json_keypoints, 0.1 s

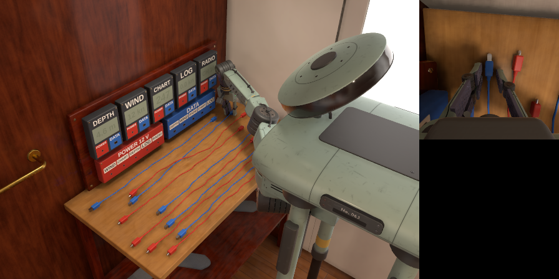R 764 -527 823, 1 -24 -97, -100 -7 0, 27. Base. Camera -122 740 1832, 50 -62 -61, -78 -63 0
{"arm": {"points": [762.8, -498.0, 939.7, 787.8, -525.7, 823.2, 740.9, -528.9, 823.4]}, "base": [0.0, 0.0, 0.000]}

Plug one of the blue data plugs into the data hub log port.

{"arm": {"points": [762.8, -497.1, 942.6, 788.0, -525.0, 826.2, 741.0, -528.2, 826.3]}, "base": [-0.1, -0.2, 0.000]}
